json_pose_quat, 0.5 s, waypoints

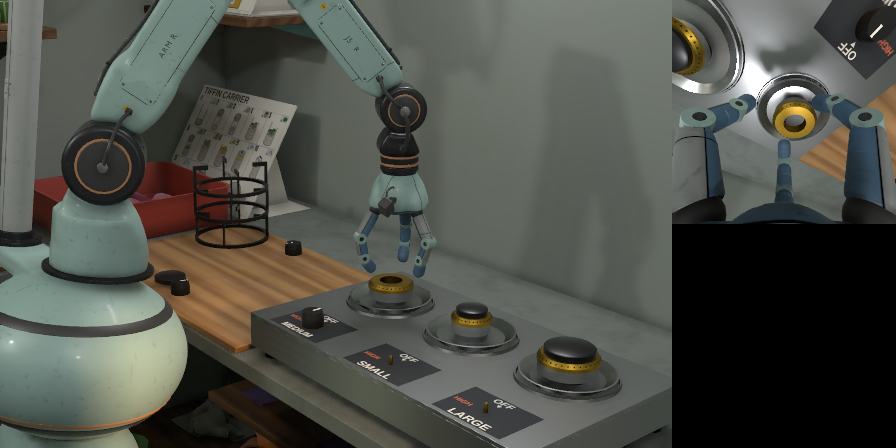R 368 -213 160, 0 -1 -100, -11 99 -1, 71, tips 0 -44 147, 38 22 146, -38 22 147. Base. Camera -638 -1339 673, 59 75 -29, 79 -61 1
{"arm": {"position": [0.368, -0.213, 0.160], "rotation": [0.000, 0.056, -0.998, 0.003], "gripper": 0.071, "thumb": [0.000, -0.044, 0.147], "index": [0.038, 0.022, 0.146], "middle": [-0.038, 0.022, 0.147]}, "base": [0.000, 0.000, 0.000]}

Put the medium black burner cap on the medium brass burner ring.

{"arm": {"position": [0.325, -0.015, 0.131], "rotation": [0.002, 0.135, -0.991, -0.001]}}
